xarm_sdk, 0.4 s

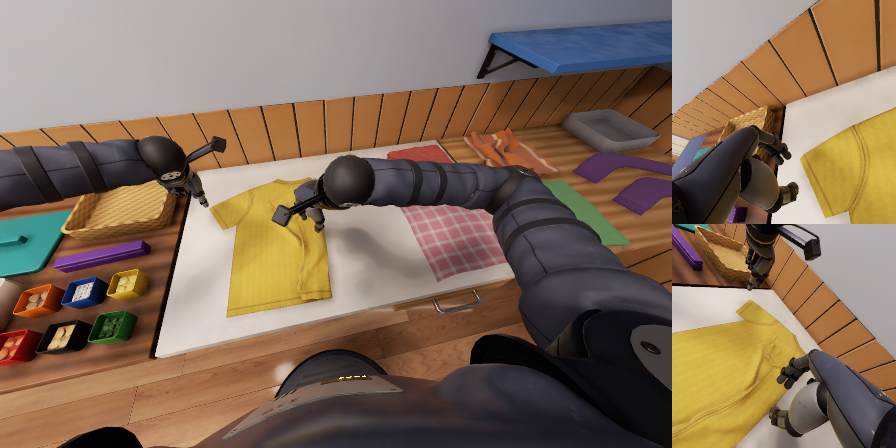R 446 -23 916, 1 1 -100, 92 40 1, 33, tips 15 23 124, 23 71 126, 7 71 125, -10 40 66, -22 39 60. L 600 257 892, 0 0 -100, -87 -49 0, 32, tips 15 -23 124, 24 -70 125, 7 -70 125, -10 -40 66, -21 -39 60. Base. Head -11 53. Camera 123 -15 1332, 59 -12 -80, -20 -98 0
right.set_servo_cartesian([446.0, -23.2, 916.1, 179.6, -0.1, 113.7])
right.set_gripper_position(288)
right.move_thumb(15.1, 23.0, 124.1)
right.move_index(23.3, 70.6, 125.7)
right.move_middle(6.6, 70.6, 125.4)
right.move_ring(-10.0, 40.3, 65.9)
right.move_little(-21.6, 39.2, 59.7)
left.set_servo_cartesian([600.5, 257.5, 892.3, -179.9, 0.0, -60.6])
left.set_gripper_position(283)
left.move_thumb(14.8, -23.3, 124.1)
left.move_index(23.7, -70.4, 125.4)
left.move_middle(6.6, -70.3, 125.3)
left.move_ring(-9.7, -40.0, 66.4)
left.move_little(-21.3, -39.1, 59.8)
base.move(0.0, 0.0, 0.0)
head.move(-11.4, 53.3)

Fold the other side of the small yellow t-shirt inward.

right.set_servo_cartesian([419.5, 23.2, 908.3, 179.8, 0.2, 112.8])
right.set_gripper_position(238)
right.move_thumb(14.6, 25.3, 124.2)
right.move_index(23.3, 68.7, 125.1)
right.move_middle(6.6, 68.4, 125.9)
right.move_ring(-10.0, 40.2, 66.6)
right.move_little(-21.0, 39.2, 60.2)
left.set_servo_cartesian([602.8, 255.9, 887.4, -179.9, 0.0, -60.9])
left.set_gripper_position(28)
left.move_thumb(16.3, -36.2, 121.1)
left.move_index(23.1, -62.9, 124.5)
left.move_middle(6.0, -63.3, 123.8)
left.move_ring(-9.7, -40.0, 64.1)
left.move_little(-21.3, -39.1, 57.5)
